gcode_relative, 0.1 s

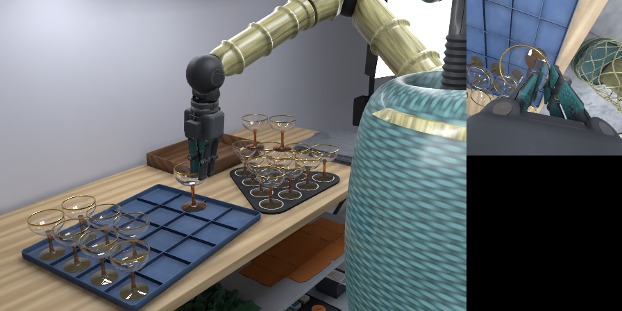R 582 65 218, 10 2 -99, -98 -15 -10, 12. Camera -215 770 631, 66 -67 -34, -72 -69 -3

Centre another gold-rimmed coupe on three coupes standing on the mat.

G91 G1 X6.0 Y-22.5 Z3.7 A0.0 B0.0 C0.0 S0.0
